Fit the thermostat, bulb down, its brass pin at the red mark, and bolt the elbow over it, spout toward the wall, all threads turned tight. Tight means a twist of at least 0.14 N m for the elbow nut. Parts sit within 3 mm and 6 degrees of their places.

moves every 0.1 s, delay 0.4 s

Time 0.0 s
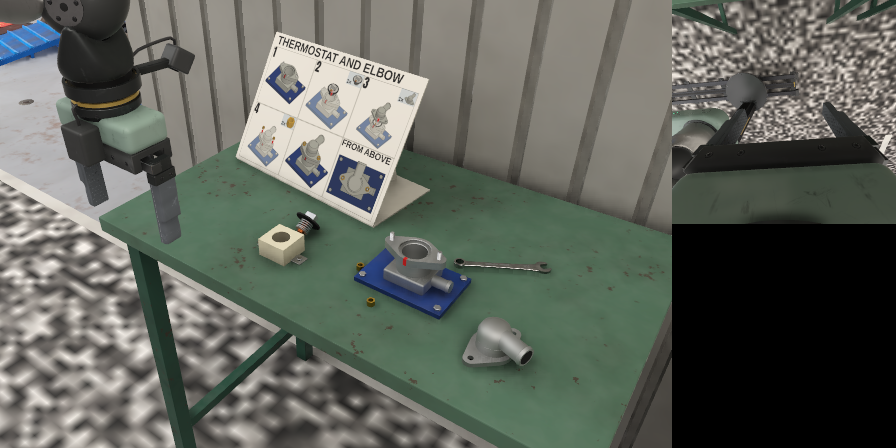C535 R444595385500600500580500440110e354531395

hold
B500497500
B500489500
B500478500
B500467500
B500458500
B500450500
B500443500
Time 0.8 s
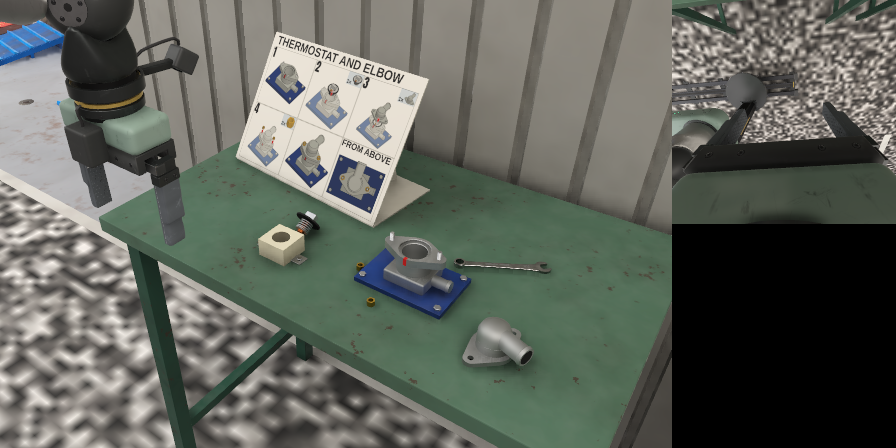C535 R446595383500600500580500440110e355531394

B500438500
B500436500
B500435500
B500436500
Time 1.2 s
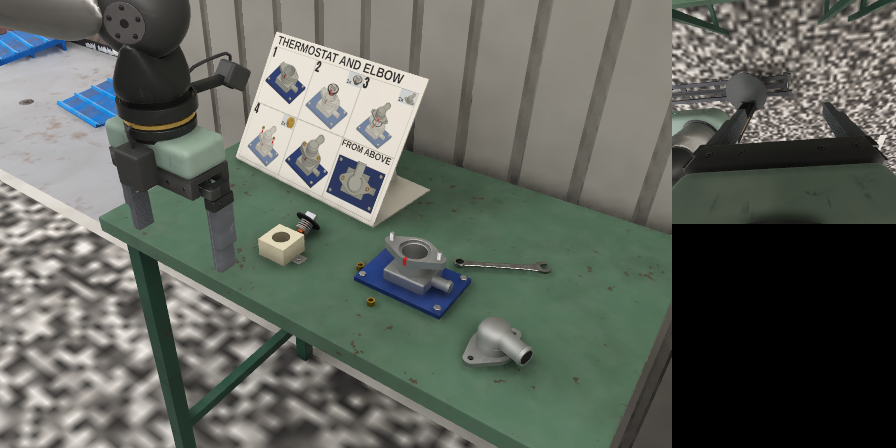C535 R462595371500600500580500440110e370531383

B500438500
B500442500
B500448500
B500456500
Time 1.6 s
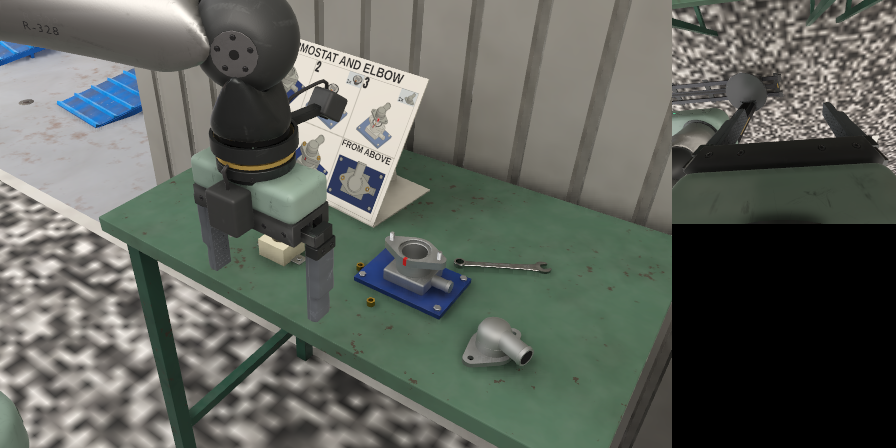C535 R485595354500600500580500440110e392531366

B500465500
B500475500
B500485500
hold
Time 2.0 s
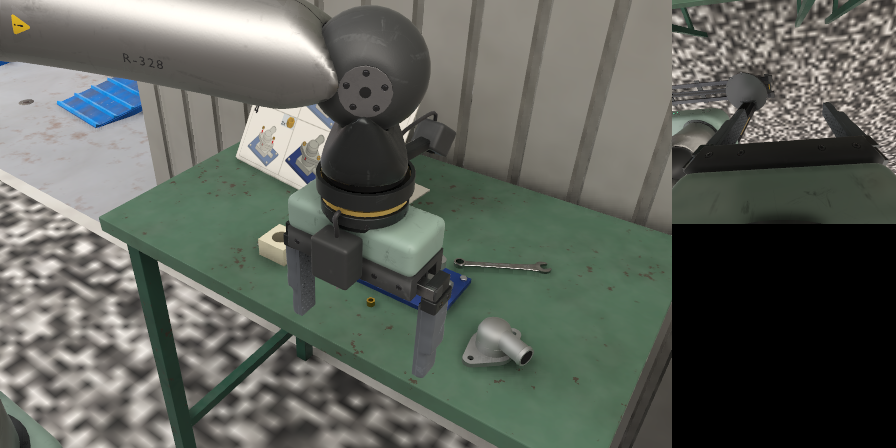C535 R505595339500600500580500440110e413531351

hold
hold
hold
hold
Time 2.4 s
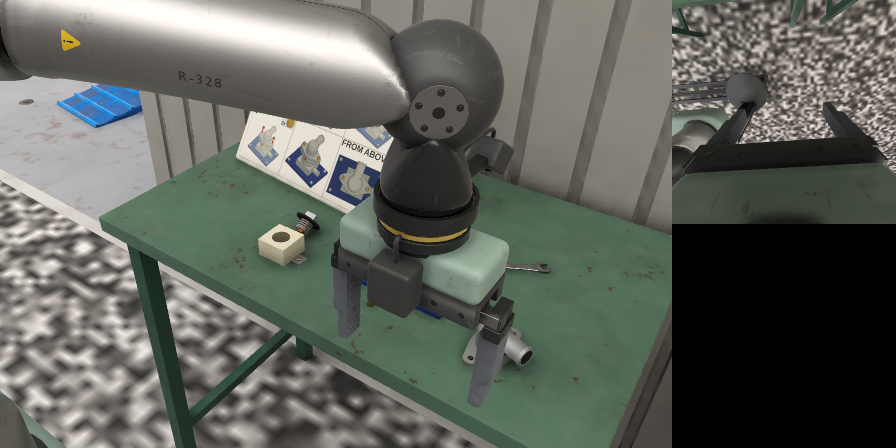C535 R513595333500600500580500440110e423531343

hold
R503504510
R506509523
R510515539
R512519550500501500500
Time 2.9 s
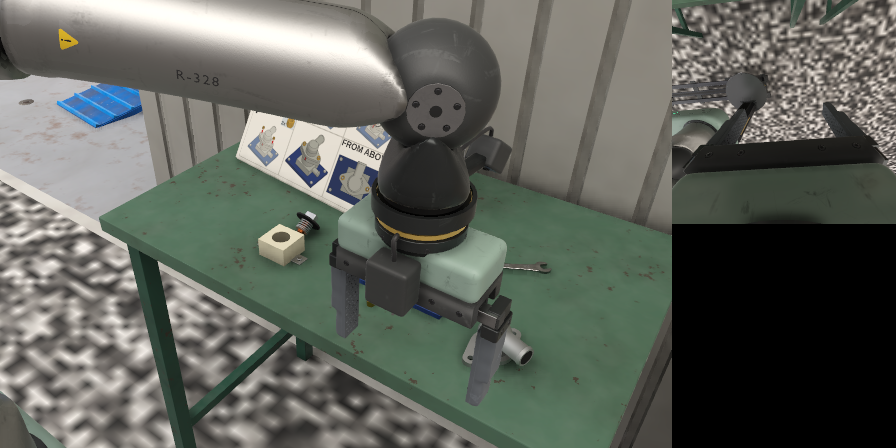C535 R513595334500600500580500440110e423531343

R514521556
R514521558
R512521559500501500500
R510521559
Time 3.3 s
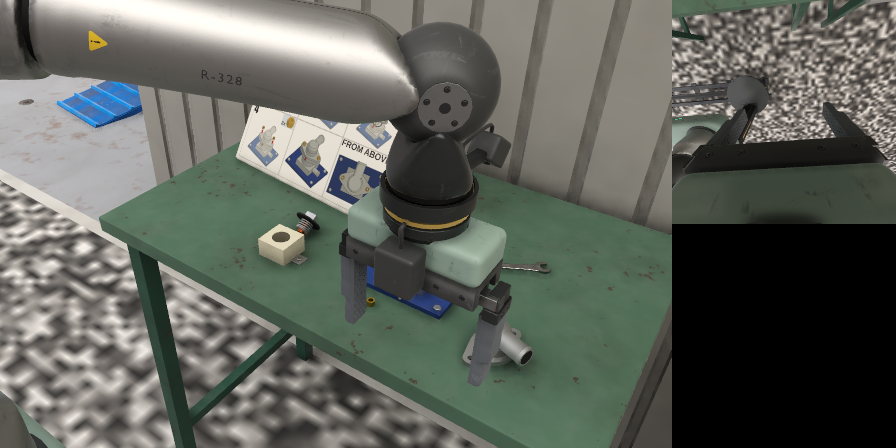C535 R514598341500600500580500440110e425532345

R509520560
R507519560501501499500
R504519560
R502518560500501500500
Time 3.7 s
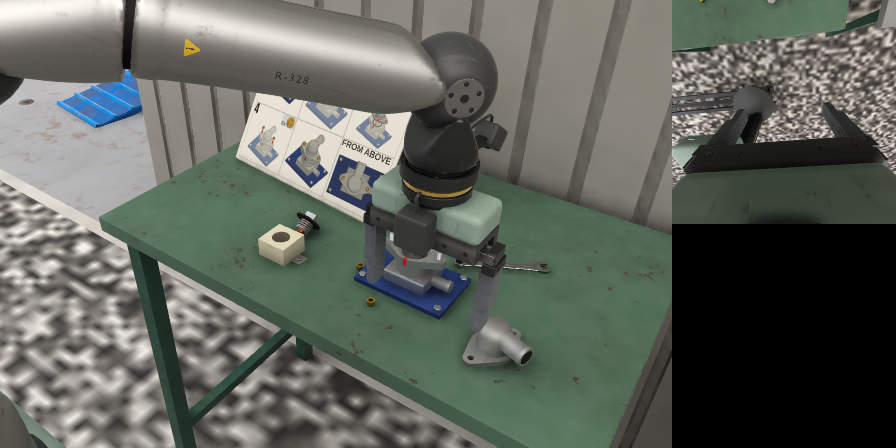C535 R521608369500600500579500439110e434535351

R500518560500501500500
R498518560500501500460
R495518560500501500460
R493518561501501500461
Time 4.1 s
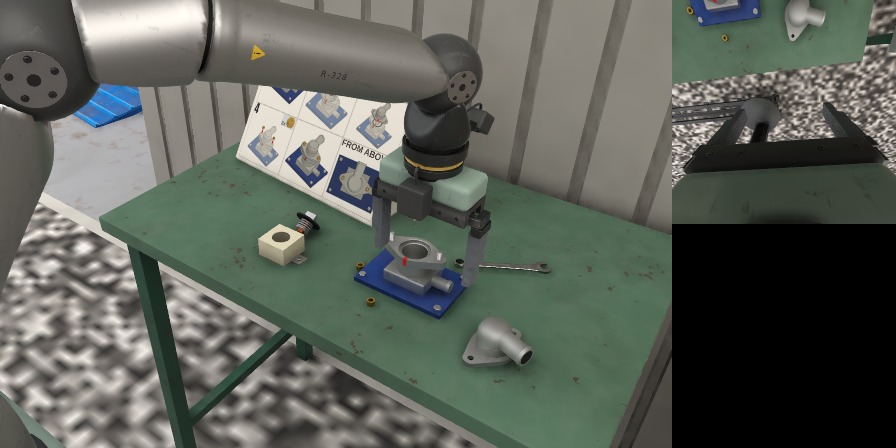C535 R525617396500600500579500438110e443541360

R490517560501501499500
R488516559500501499500e509522531
R485517559500501500500
R483517559501502500500
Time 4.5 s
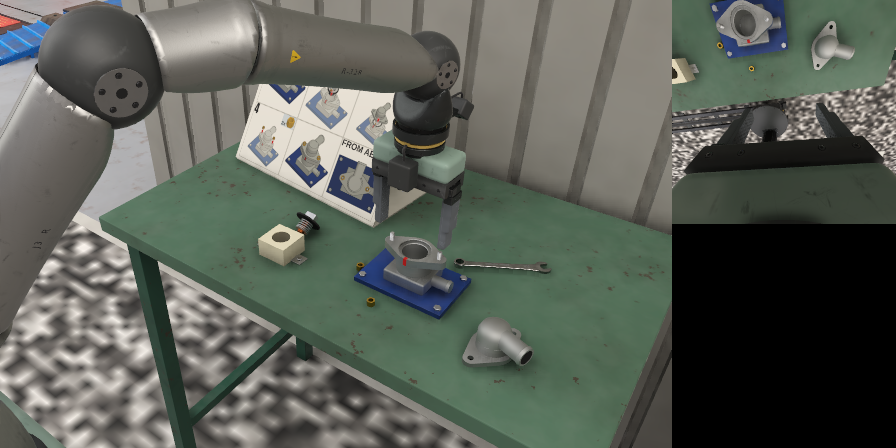C535 R524625422499600499577500437074e451549373

R480516558
R478516557
R476516556500501500500
R473515555
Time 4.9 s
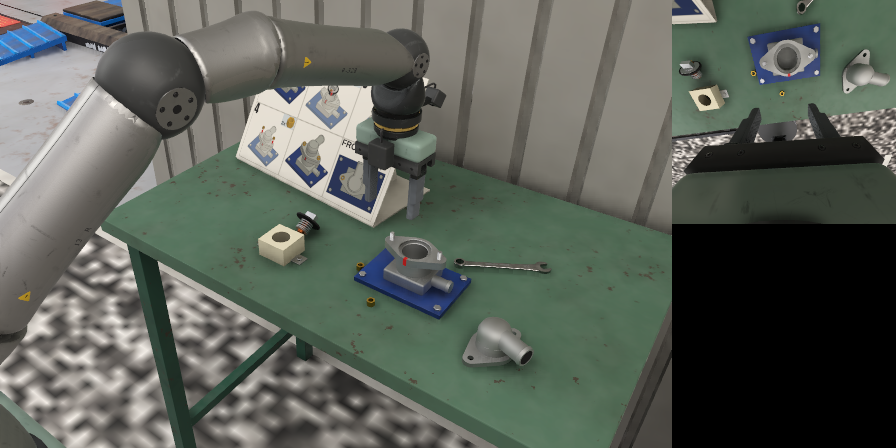C535 R519633449500600499576500435068e455559387

R471516554
R471517552
R475522543501501500500
R481526531
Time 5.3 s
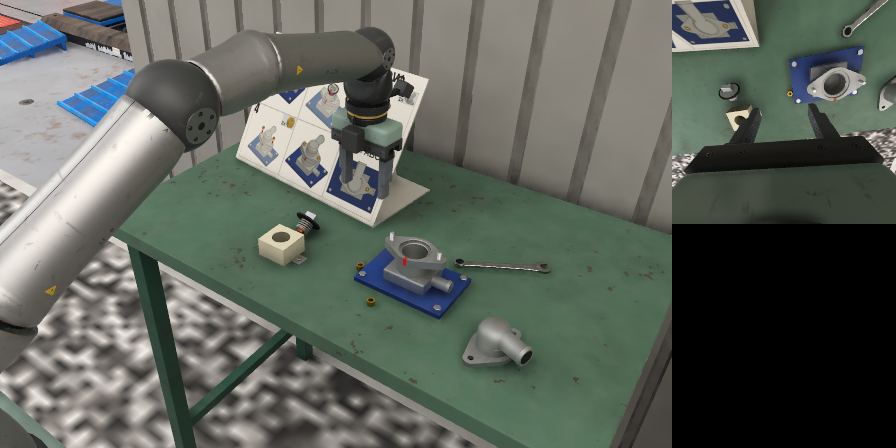C535 R510640475500600499575500434068e454572404

R490524517
R497519507
R500509501
R500503500
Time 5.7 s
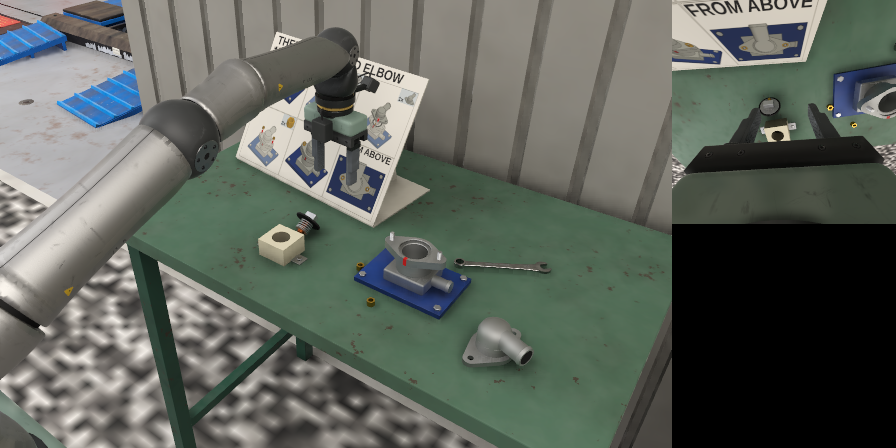C535 R497648497500600500574500433068e449591421

hold
hold
R494506495497500502500
R487514490494499504500
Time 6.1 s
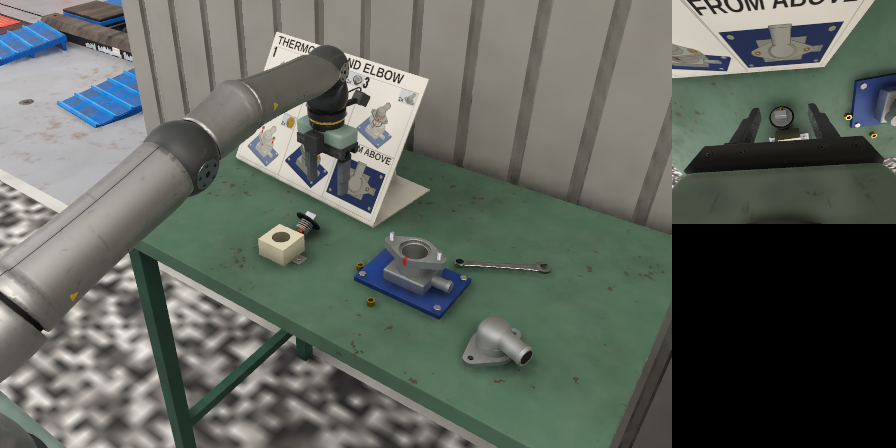C535 R495655502500600500574500433068e448598424

R483522487493499506500
R482527486493499506500
R486529488495499504500
R492527493497500502500
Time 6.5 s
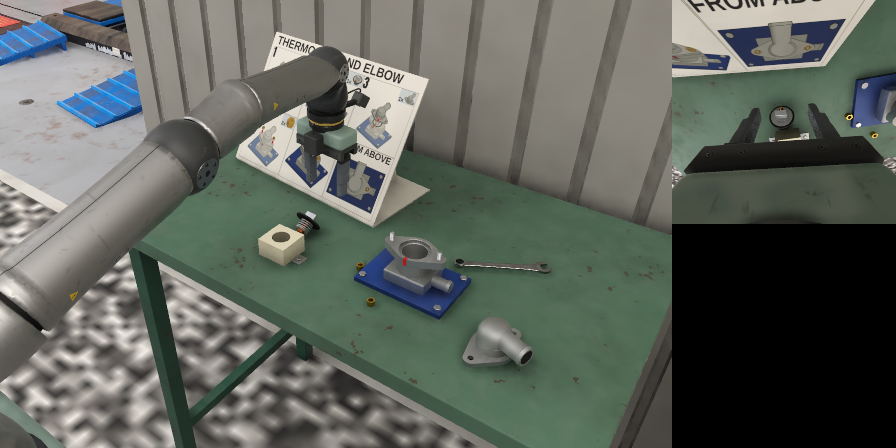C535 R494657501498600498574500433068e448598424

R497521496
R498515498
R499507499
hold
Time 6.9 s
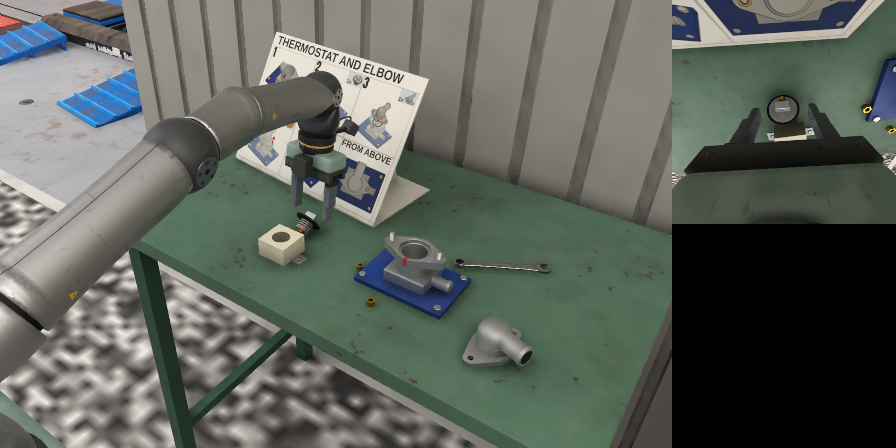C535 R487666496491599489575499434068e448597424

hold
hold
R500500500500500500480
hold
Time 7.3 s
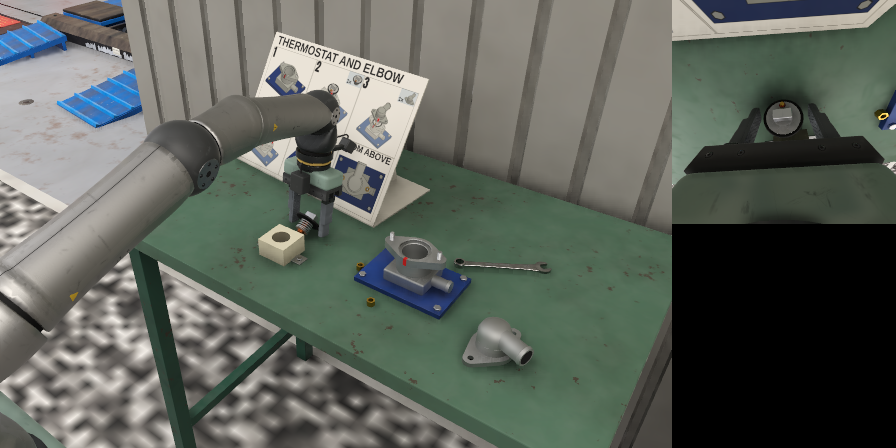C535 R485675494490599488575499434068e448598424

hold
hold
R500500500500500500493
R500500500500500500504
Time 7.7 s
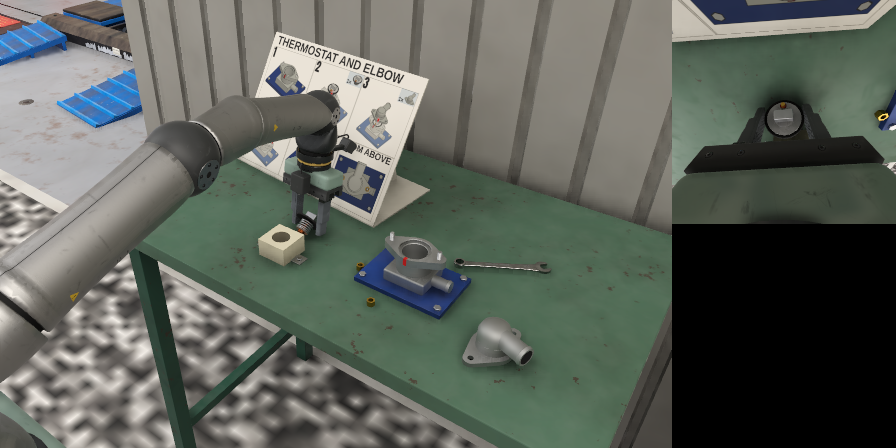C535 R486675494490599488575499434053e448598424

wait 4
R501495501506500496500
R501490502511500492500
R502488501516500488500
R502492503519500484500
R502494503520500483500
R501497503520500483500
R502498502519500483500
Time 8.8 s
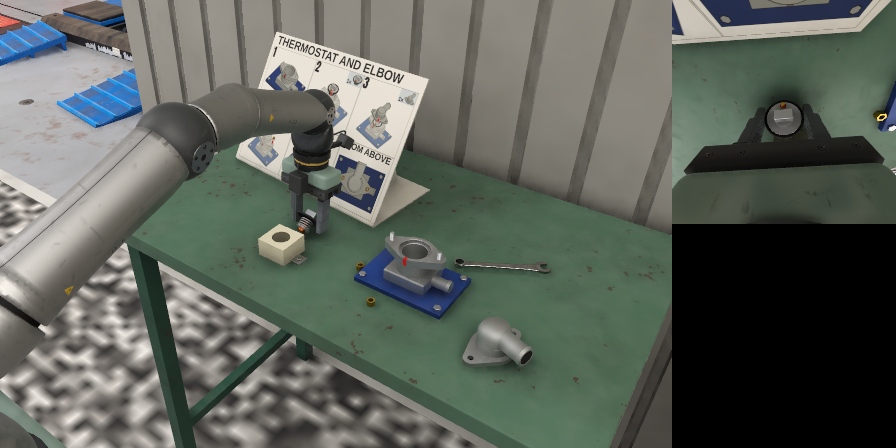C535 R486674495495600493575500434052e447588421

R501497502518500484500
R500498503517500486500
R501498502515500487500
R501497502513500488500
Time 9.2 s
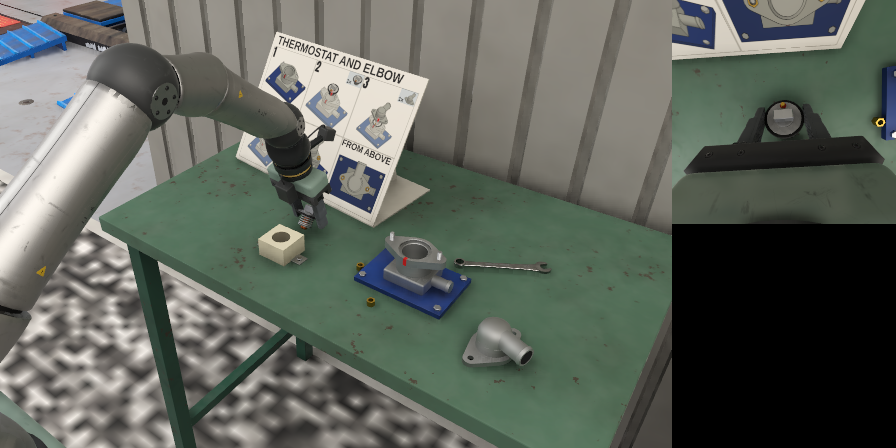C535 R487671496521595525575500434052e440568413

R500498502512500490500
R501500502510500492500
R501503501507501493500e470516518
R501505500504501495500
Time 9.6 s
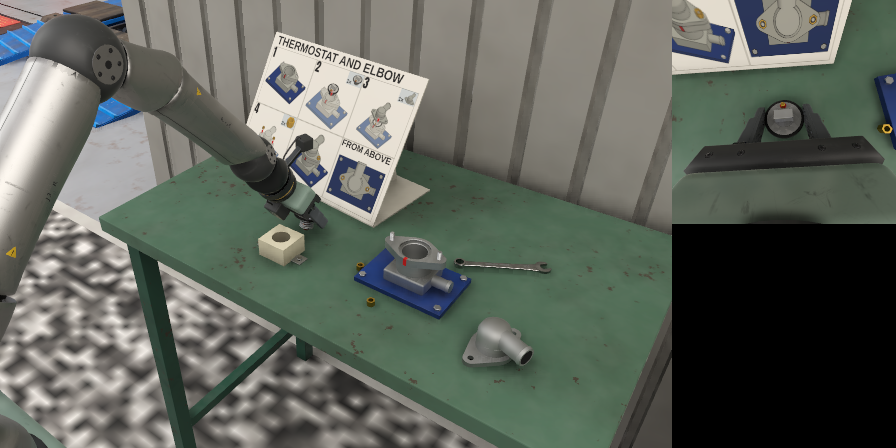C535 R487670496541578547575501434052e424562416

R500505501502500498500
R501503500
R500501500
hold
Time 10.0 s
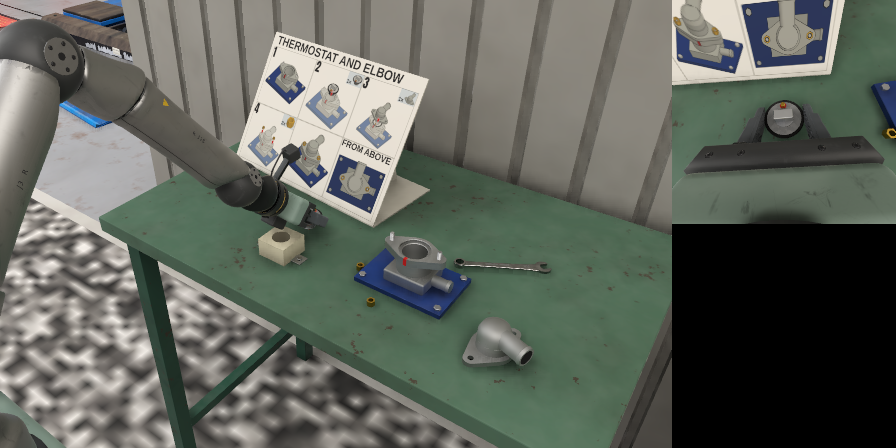C535 R488670497549566557575501434052e410567424

hold
R500501500500500500511
hold
R500500500
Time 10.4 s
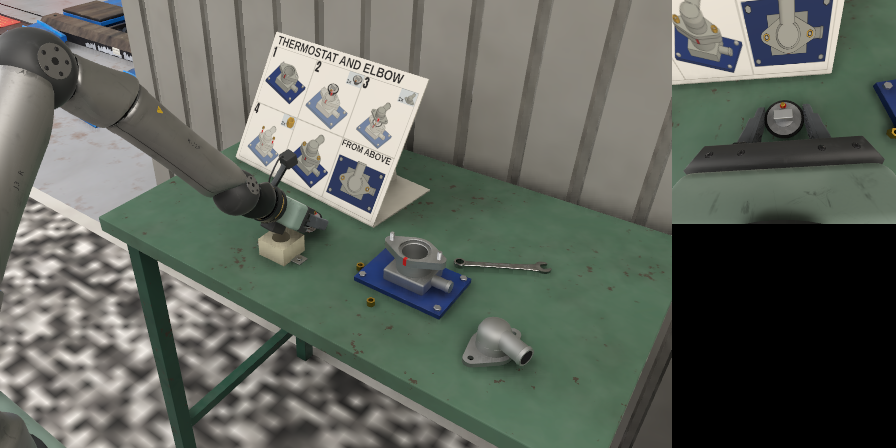C535 R488671497551563559575501434052e408569426

hold
hold
hold
R499501499492500506500
R498500498484500512500
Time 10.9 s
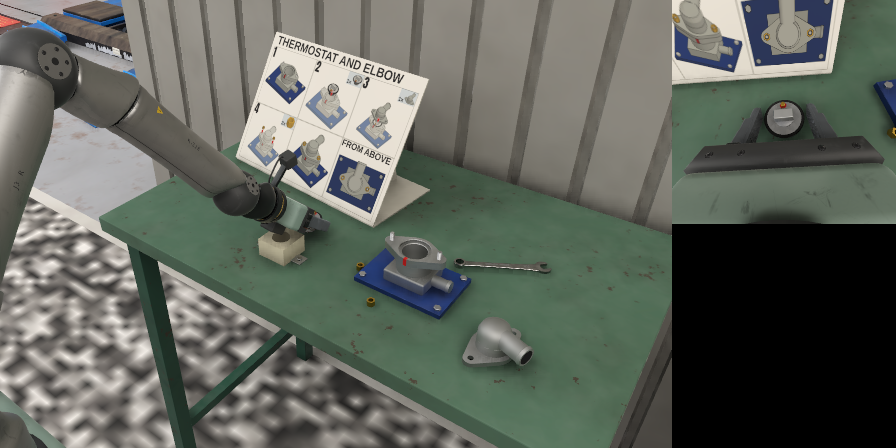C535 R488672497551563559575501434063e408569426

R500496497482501515500
R499494498482500515500e557493472
R499493498482499516500e544504483
R496495498479499519500
R496496497475500522500
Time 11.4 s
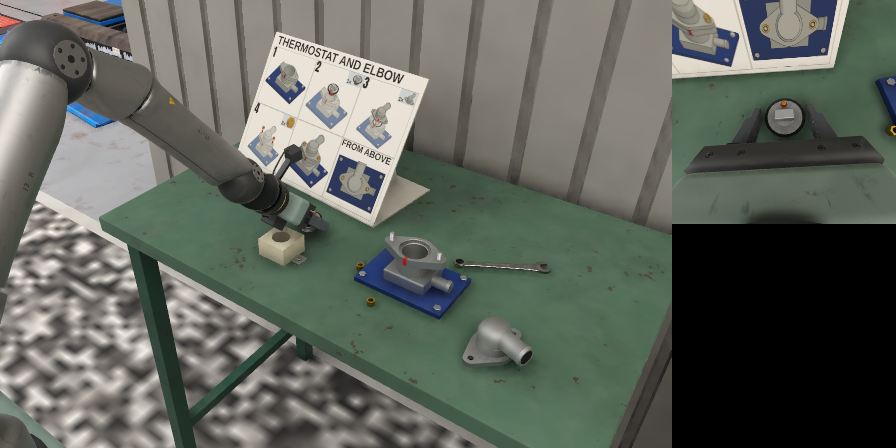C535 R487672497545574551575500434063e417565421

R497495496477499521500
R497496497483498516500
R498498498490498509500
R498500499
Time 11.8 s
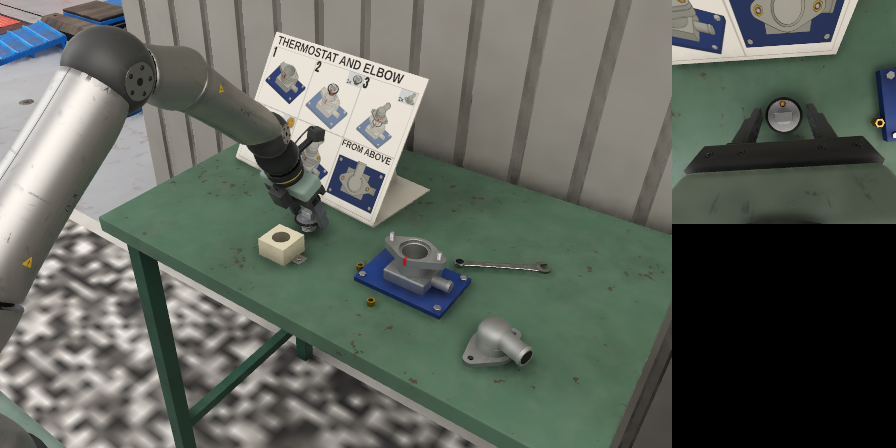C535 R486670496524594526575499434063e437566413

R499500499499500501500
hold
R501501501500500500486
hold
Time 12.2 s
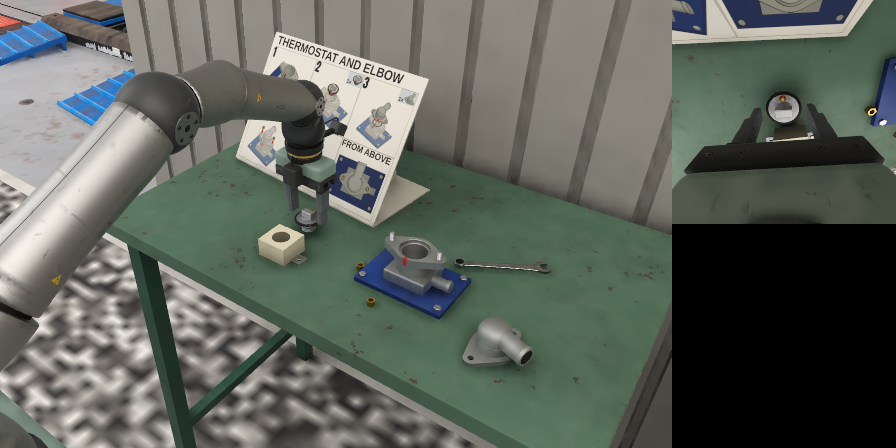C535 R485668494501600501577500436063e445580418

R501501501
R501501502500500500468
hold
hold
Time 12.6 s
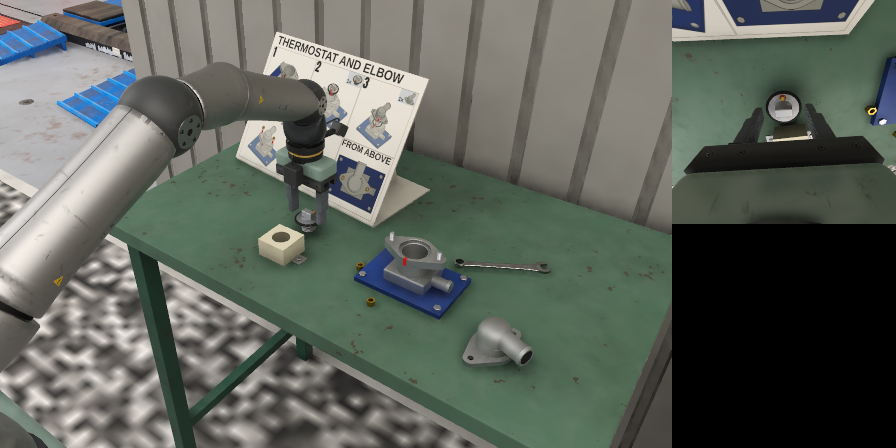C535 R485668494500600500577500436050e446581418

hold
R500500500500500500493
hold
hold
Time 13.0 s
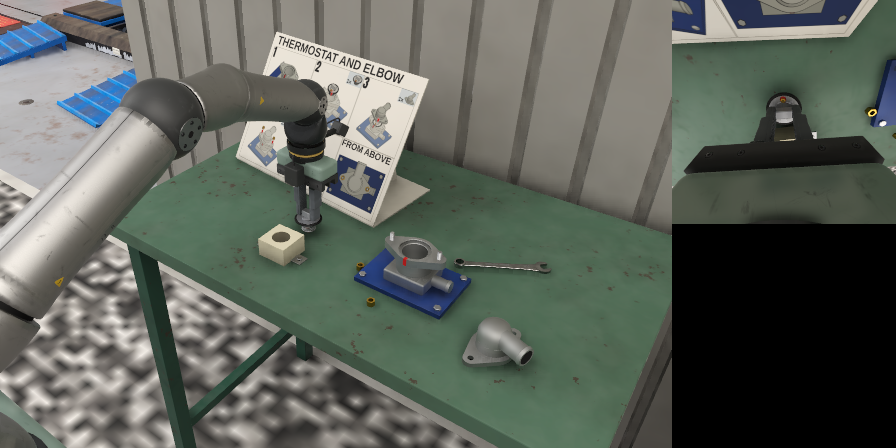C535 R486668495500600500577500436023e446582419

R500488500
R501475499500502500500
R505465496500512499500
R510464492500523500500
R513470489500531500500
R516478486500535500500
R517484486500537500500
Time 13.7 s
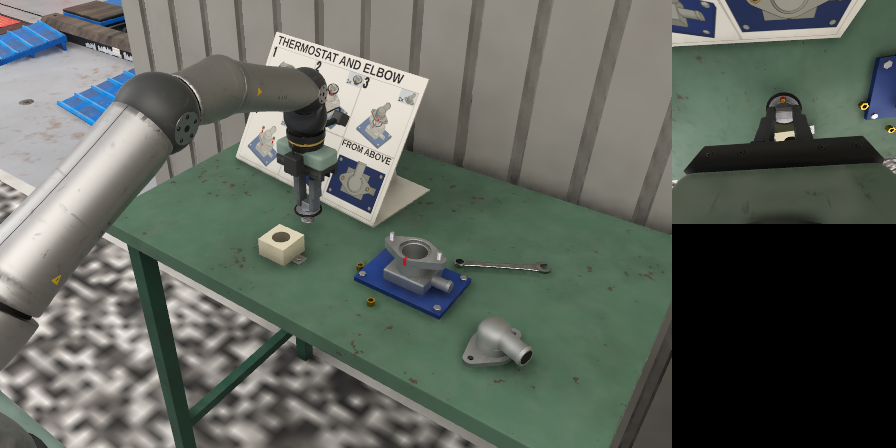C535 R486663495500600500576500435023e445579418

R519488485500539500500
R519492485500539500500
R518494485500539500500
R518495485500539500500
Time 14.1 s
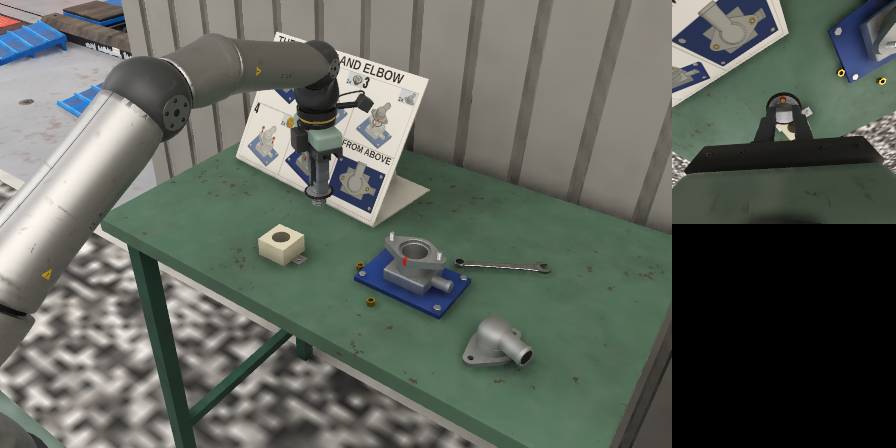C535 R492649489500600500534500406023e444574415

R518496485500539500500
R517496486500539499500
R517496486500539499500
R517496486500539500500
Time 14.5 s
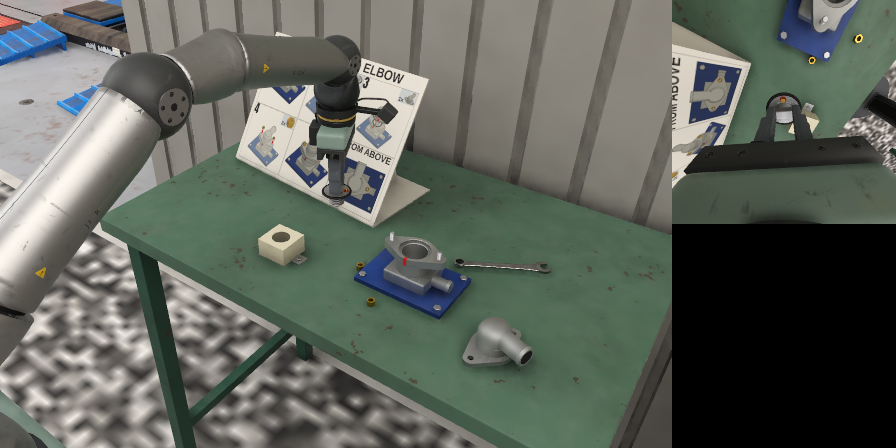C535 R500645482500600500474500403023e445572413

R518497485500539500500
R518497485500539500500
R518496484500539500500
R519496483500539500500
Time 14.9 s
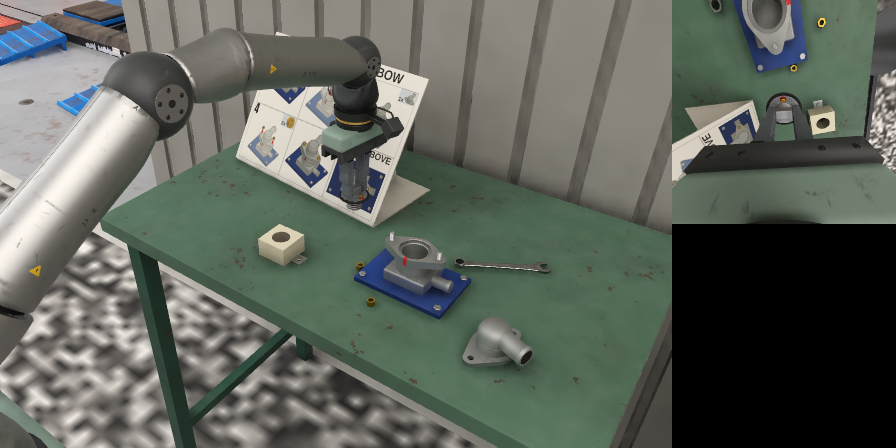C535 R508643476501600500424500435023e445571411

R520496483500539499500
R522497482500538499500
R523498481500536500500
R523500481500531500500
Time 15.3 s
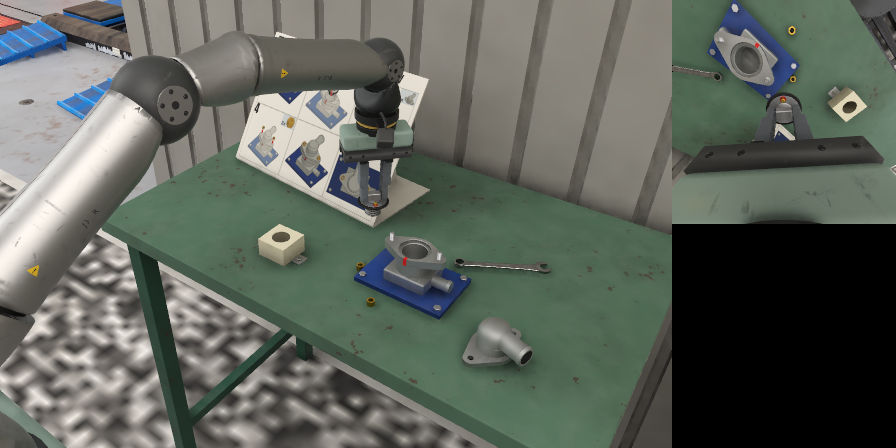C535 R515642470500600500401500483023e447572411

R522501482500524500500
R516506487500513500500
R510510492500504500500
R505507496
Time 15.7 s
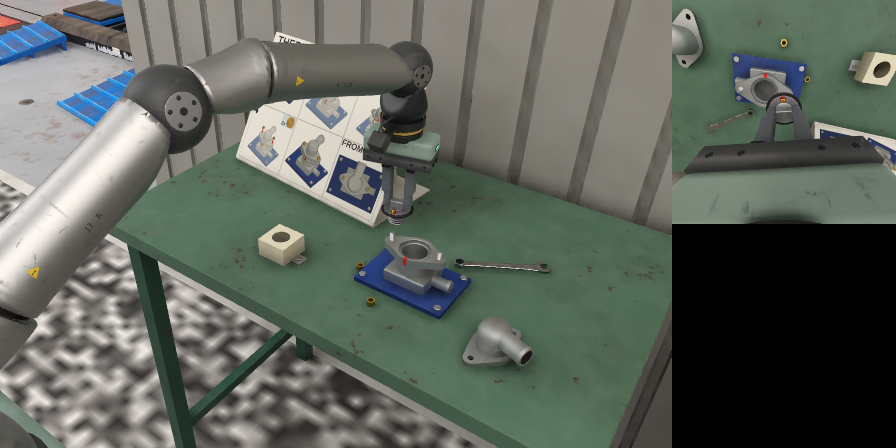C535 R524641462500600500408500540023e451574409

hold
hold
hold
hold
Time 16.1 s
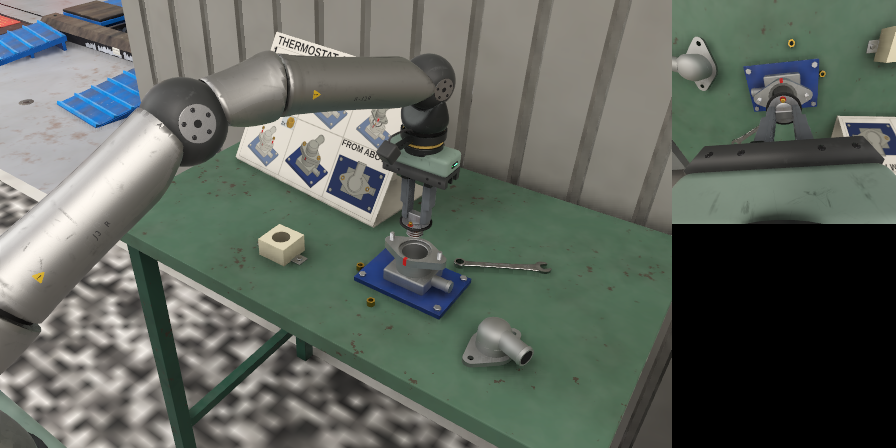C535 R532644455500600500420500560023e455577408

R500509501
R500518501500499500500
R500522501
R500520501
R500518500
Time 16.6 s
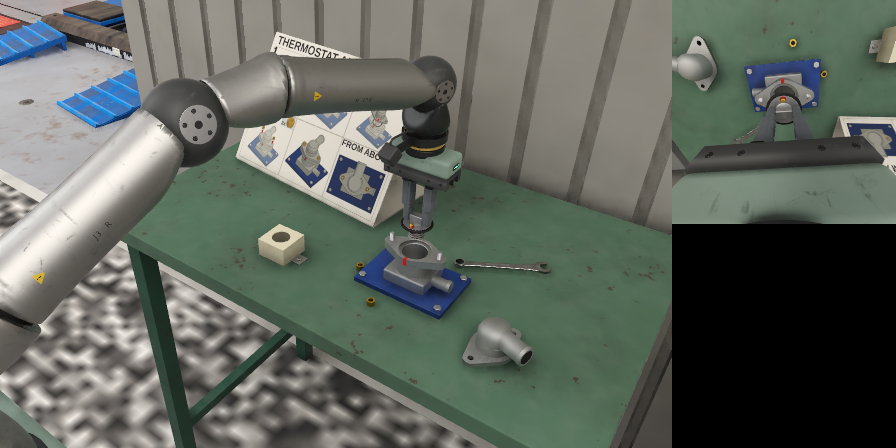C535 R532644455500600500420500560023e456577407

R500516500
R500512500
R500508500
R500504500
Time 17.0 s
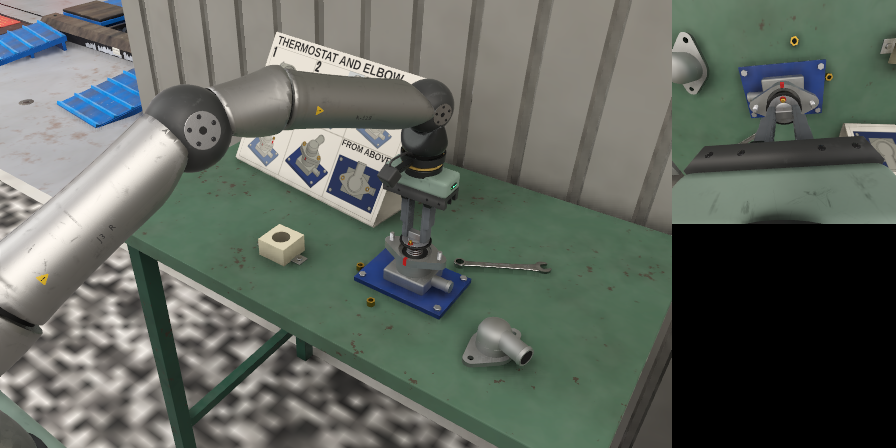C535 R532654456500600500419500559023e456580409

hold
hold
R500500500
hold
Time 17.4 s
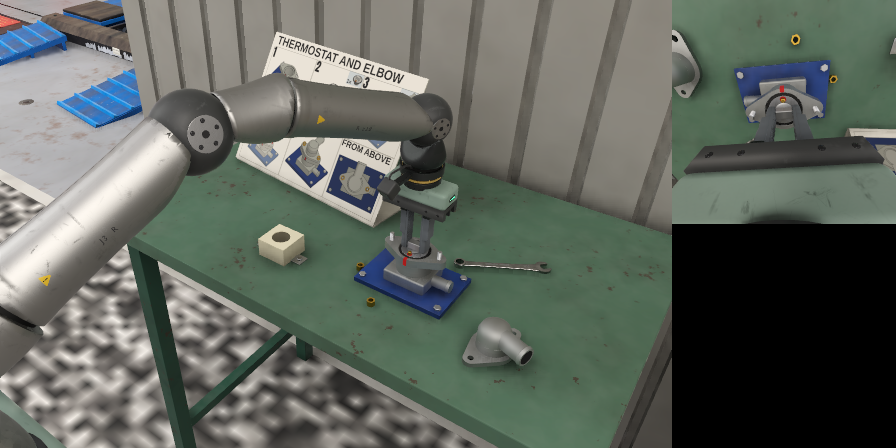C535 R532658456500600500419500559023e456581409

hold
hold
R500501500500500500515
hold
R499501500
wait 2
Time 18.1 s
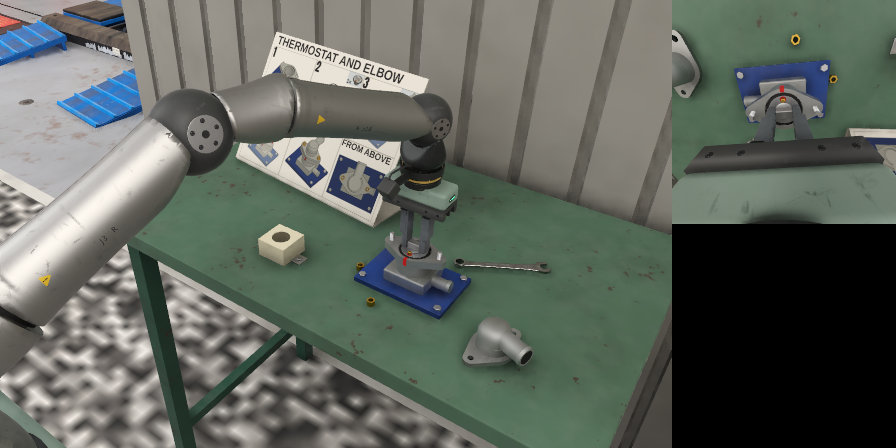C535 R532658456500600500419500559026e456581409

hold
R502490499
R504481495500499500500
R512481483500492500500
R519486471500485501500
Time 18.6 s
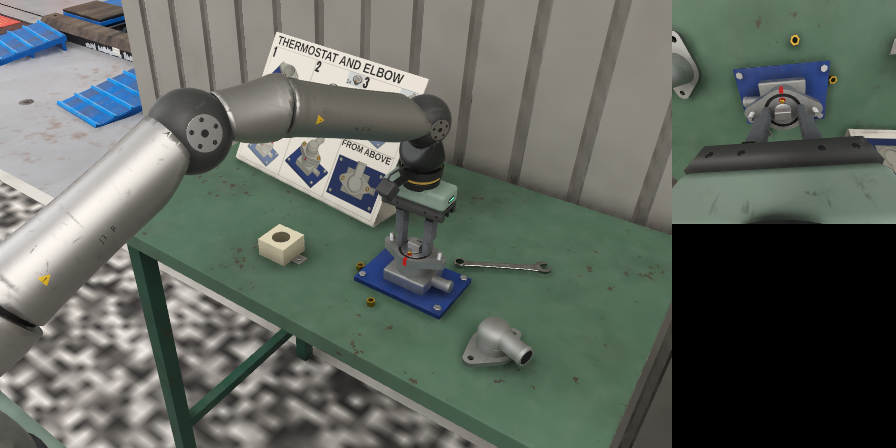C535 R532658456500600500419500559038e456581409

R522493467500478501500
R521498470500471500500
R519502473500469500500
R519504473500468500532
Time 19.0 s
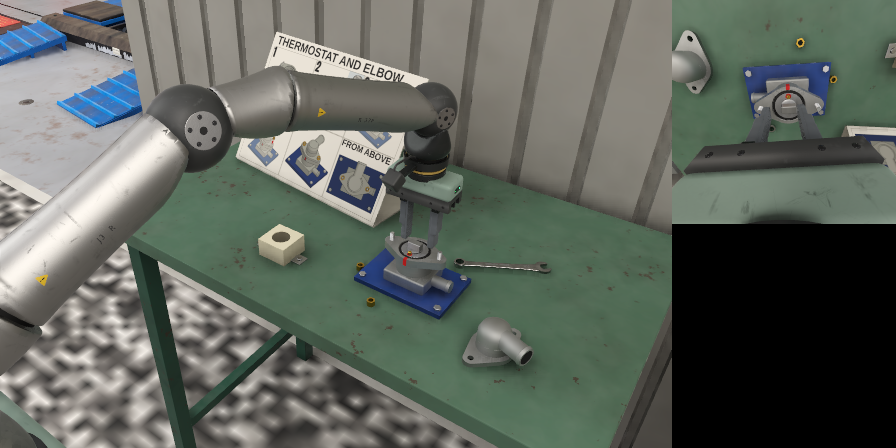C535 R534652452500600500416501555038e457579407

R518504474500468500500
R518504474500468500500
R518505473500469500500
R519506472500471500500
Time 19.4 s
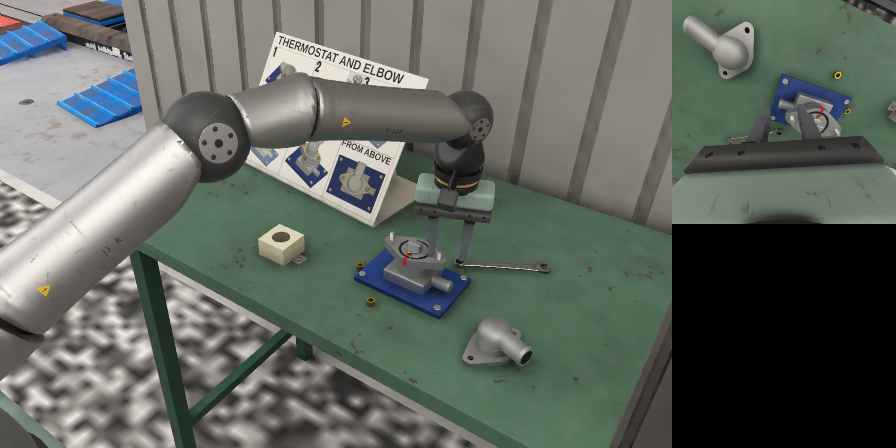C535 R543651439500600500402500517038e463578399

R518508473500476500500
R516511475500483500500
R511513484500492500500
R506512492500498500500
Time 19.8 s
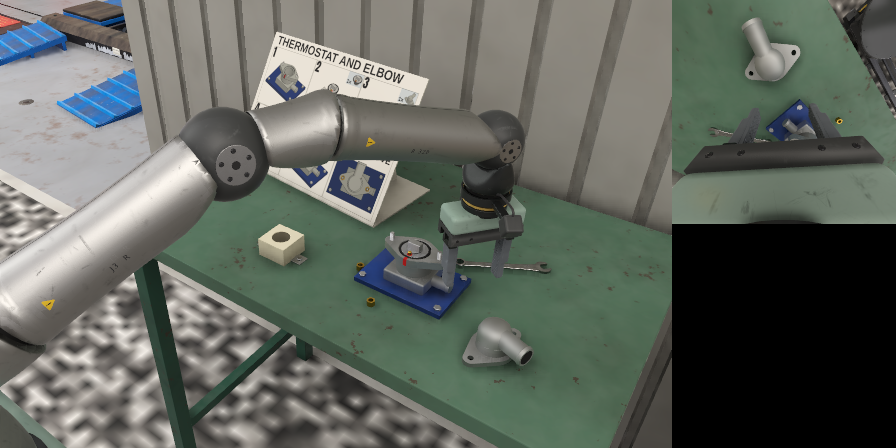C535 R551653427500600500405500469070e469580392

R502508497
hold
hold
hold
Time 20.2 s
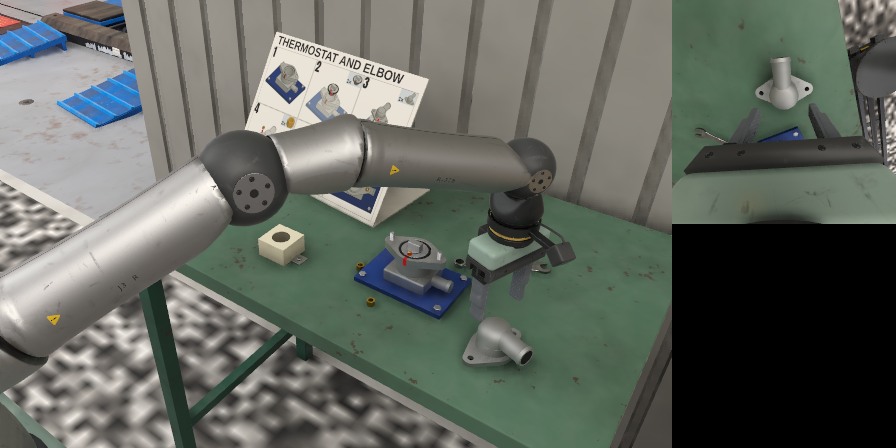C535 R558657416500600500416500445070e474584386

R500509499
R500518499
R500523500
R500522500
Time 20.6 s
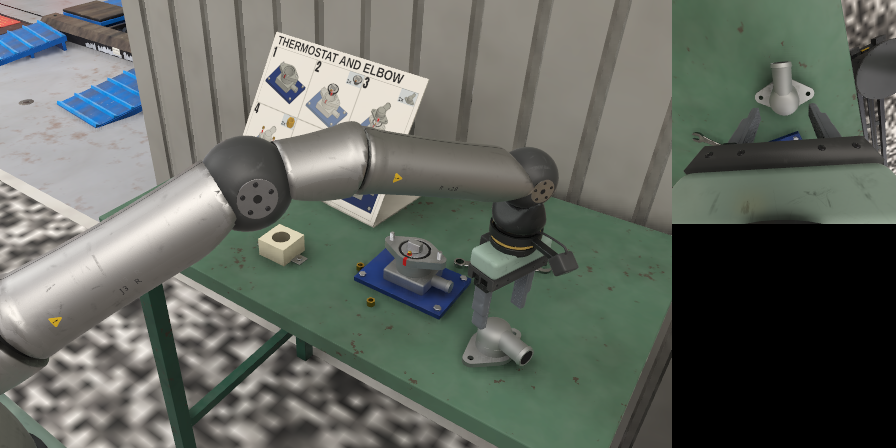C535 R559659416500600500417500445070e475585386

R499518500
R500512500
R500506500
hold
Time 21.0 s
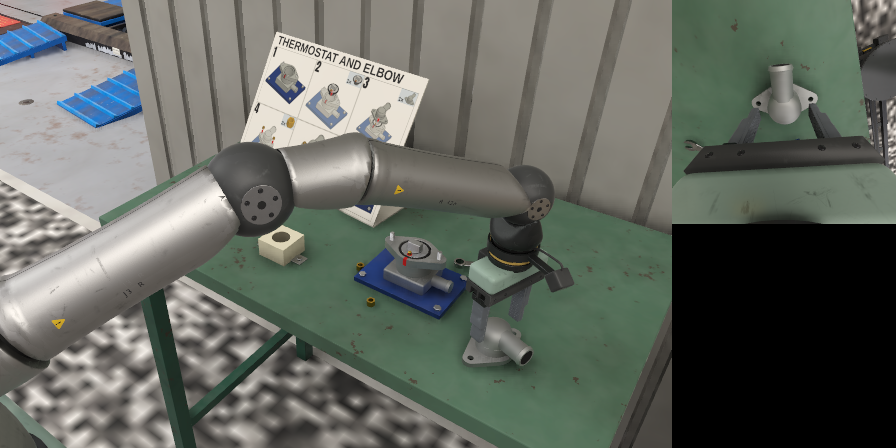C535 R559667415500600500416500445070e476587386

hold
hold
R500500500500500500475
hold
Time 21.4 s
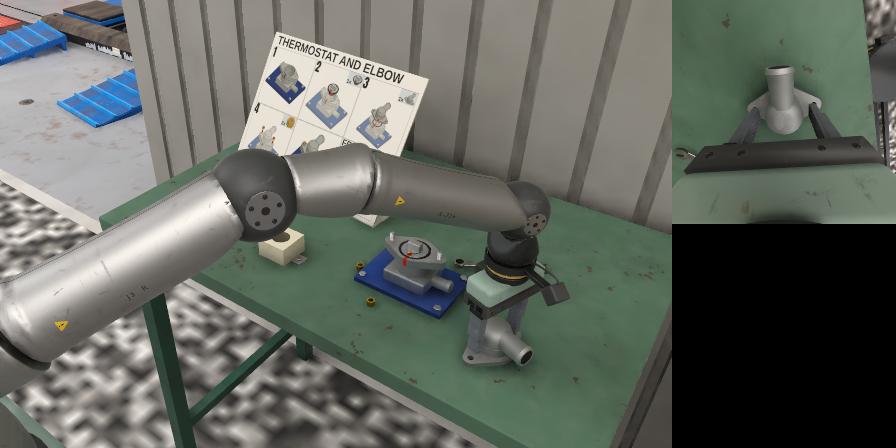C535 R559671415500600500416500445070e476589387

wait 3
R500500500500500500490
hold
hold
R500489500
R500476501500498500500
R497465505500491500500
R493461510500482500500
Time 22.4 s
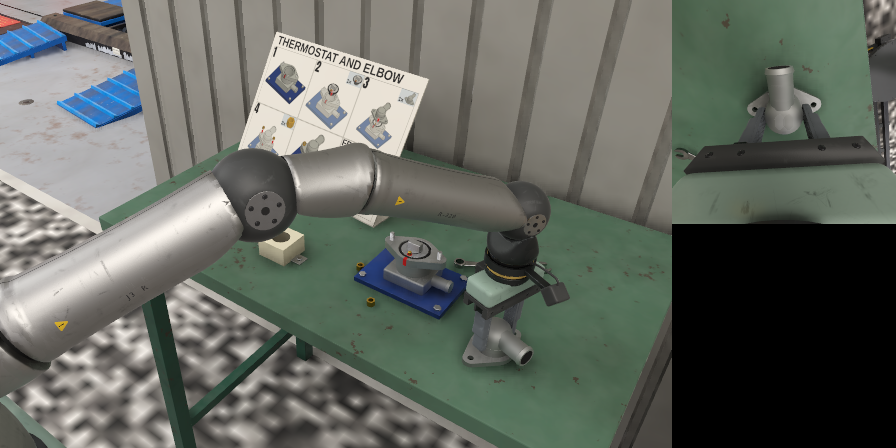C535 R559671415500600500416500445051e476589387

R489464515500474500500
R487472519500468500500
R486480521500466500500
R485484522500465500500
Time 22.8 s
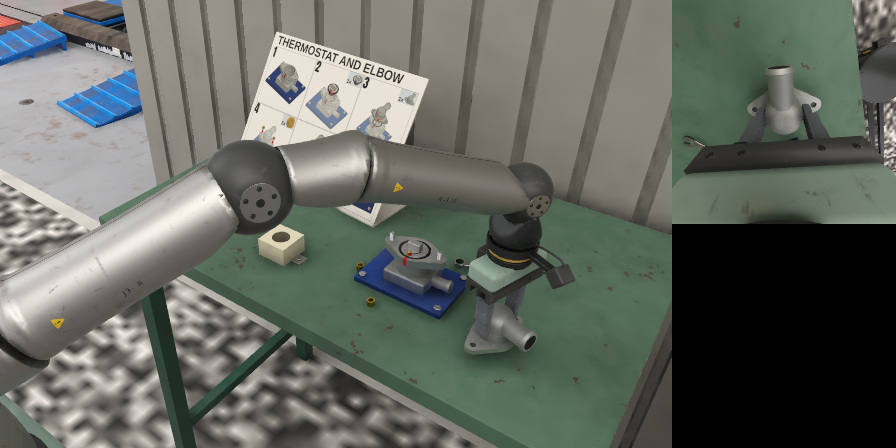C535 R558663416500600500420500440051e475585386

R485487523500465500500
R485490523500465500500
R485491523500465500500
R484491523500465500500
